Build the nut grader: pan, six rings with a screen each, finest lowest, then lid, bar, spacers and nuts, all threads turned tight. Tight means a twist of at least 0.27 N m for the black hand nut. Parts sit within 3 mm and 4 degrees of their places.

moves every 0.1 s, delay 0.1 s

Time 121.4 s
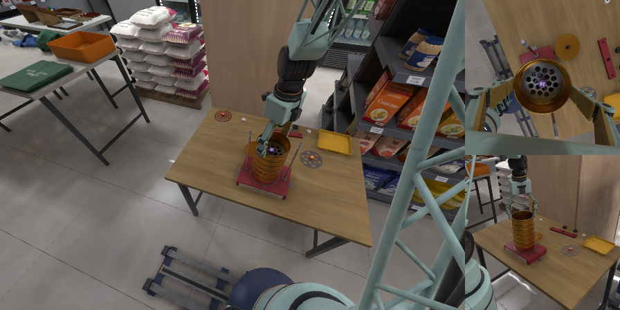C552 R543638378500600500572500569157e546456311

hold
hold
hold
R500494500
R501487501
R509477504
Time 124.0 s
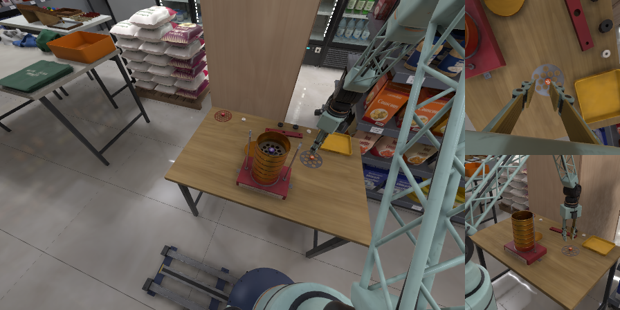C552 R616685410499600498572502570041e596501352

R511532505
R506522502
R502514501
R500507501
R500503500
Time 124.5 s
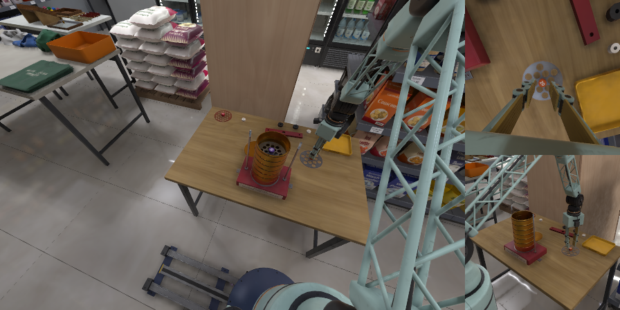C552 R619696411499600500572501570041e599508357

hold
hold
R500505500
R500510500
R500515500
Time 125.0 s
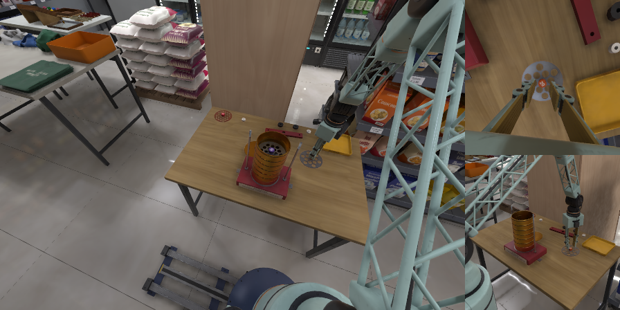C552 R619697411500600500572500570041e599509357

R500515500
R500513500
R500510500
hold
hold
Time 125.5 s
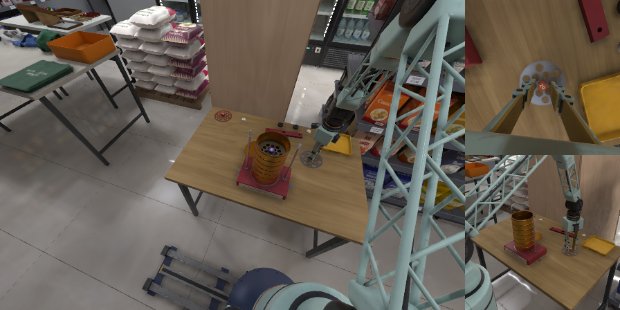C552 R619704411500600500572500570041e600514360

hold
R500500500500500500482
hold
R500501500
hold
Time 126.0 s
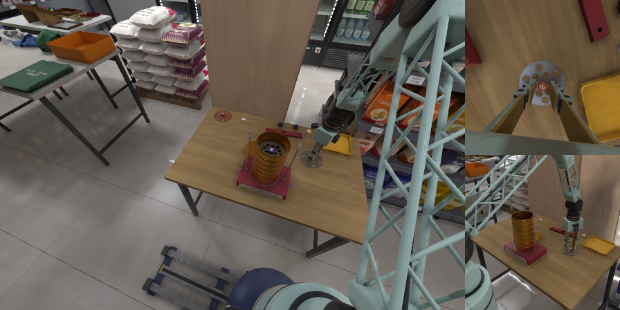C552 R619704411500600500572500570030e600514360

hold
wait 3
R500495500
R499488500
R496476499
R491466497
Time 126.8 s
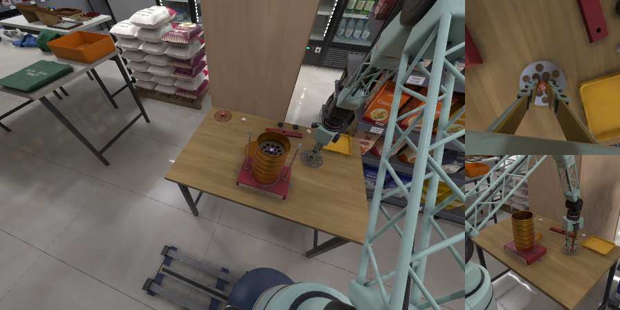C552 R619700411500600500572500570025e599511358

R485456495
R480450494
R477448495
R475449494
R474449495
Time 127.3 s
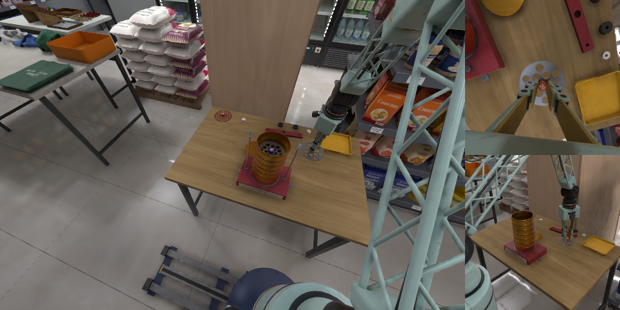C552 R610677409500600501572499570025e588491346

R474449495
R474449496
R472450495
R471451494
R470452493
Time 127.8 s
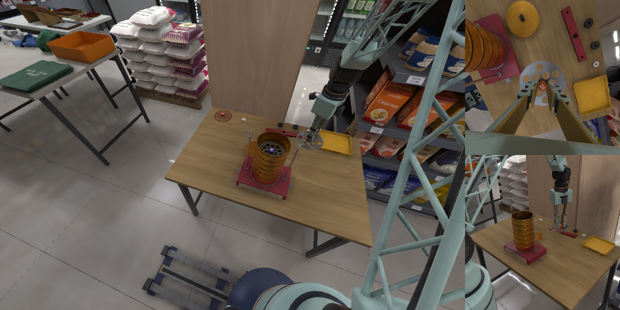C552 R596651406501600501572499570025e576473332

R468453492
R465455490
R462459486
R460464482
R457471478
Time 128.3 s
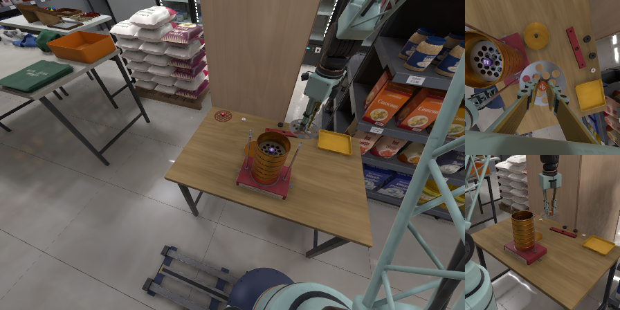C552 R580630402501600501572499569025e566462319

R455478475
R453488472
R453494469
R457502470
R462508473
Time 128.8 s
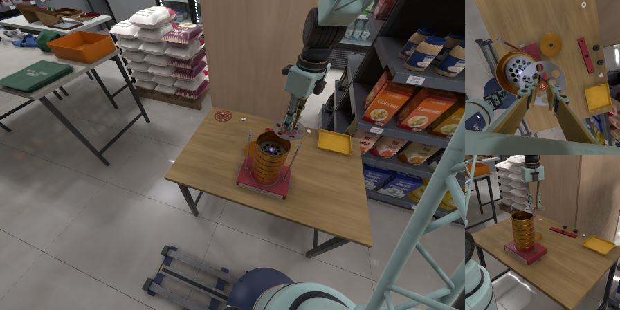C552 R555621387501600501572498569025e551451303

R470512478
R478513483
R488512490
R494509496
R498505498
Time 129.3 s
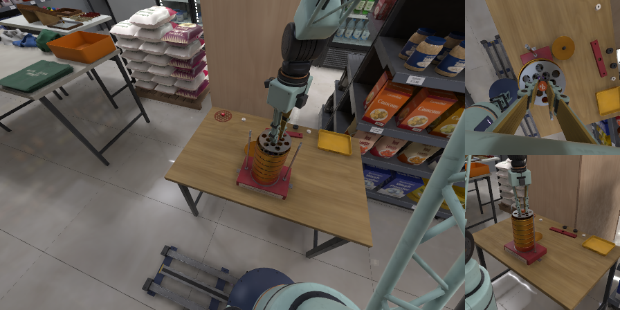C552 R543626378501600501572499570025e547451302

hold
hold
hold
R500503500
R500507500
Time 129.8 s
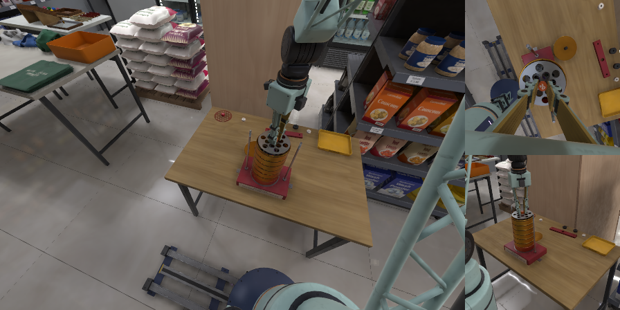C552 R543627378500600500572500570025e547452303

R500512500
R499514500
R500516500
R500516500
R500512500
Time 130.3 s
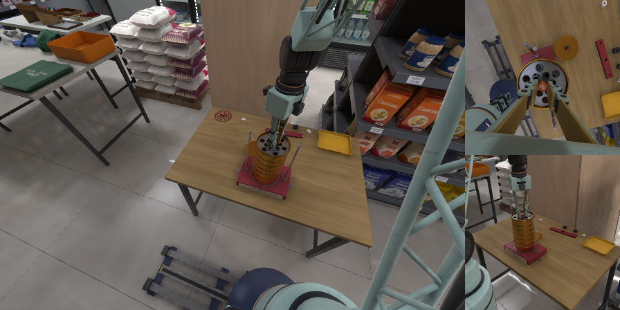C552 R543634378500600500572500570025e547455309

R500508501
R500504500
hold
hold
R500501500500500500514
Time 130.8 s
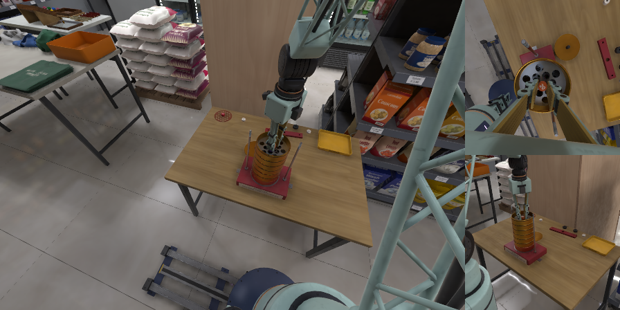C552 R543637378500600500572500570025e546456310

R500500500
hold
hold
hold
hold
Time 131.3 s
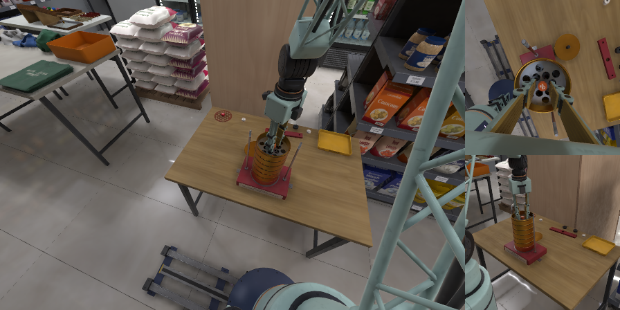C552 R543637378500600500572500570039e546456310

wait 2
R500495500
R500488500
R499475502
R498467507500500500495
R494466523
